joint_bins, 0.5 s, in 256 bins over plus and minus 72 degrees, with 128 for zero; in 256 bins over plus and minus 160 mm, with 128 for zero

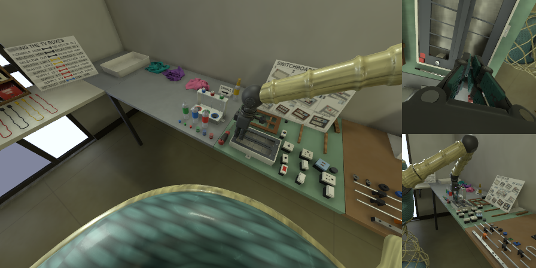R joints 123 26 51 121 -73 -57 4, 596 -30 67, 0 0 -100, -97 25 0, 7. Torso joints 579. Base. Camera 123 23 602, 60 20 -77, 31 -95 0

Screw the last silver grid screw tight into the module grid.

128 128 128 128 127 129 128 0 128 128 128 128
